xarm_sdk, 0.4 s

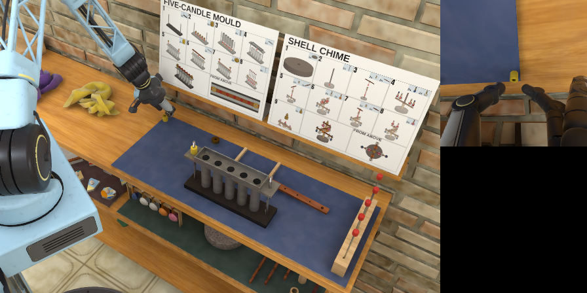R 620 427 64, 41 10 -91, -25 97 0, 32, tips 0 -29 176, 30 119 162, 0 27 178, -30 124 157. Camera 79 -702 1078, 42 58 -70, 82 -57 1
arm.set_servo_cartesian([620.4, 427.1, 63.9, -179.9, 25.0, -165.4])
arm.set_gripper_position(179)
arm.move_thumb(0.0, -28.7, 175.8)
arm.move_index(30.3, 118.7, 162.2)
arm.move_middle(0.0, 26.7, 178.1)
arm.move_ring(-30.3, 124.3, 156.9)

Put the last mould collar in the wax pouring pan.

arm.set_servo_cartesian([619.4, 425.8, 62.1, -179.9, 25.0, -165.4])
arm.set_gripper_position(182)
arm.move_thumb(0.0, -29.0, 175.8)
arm.move_index(30.3, 124.3, 156.6)
arm.move_middle(0.0, 26.8, 178.1)
arm.move_ring(-30.3, 123.7, 157.6)
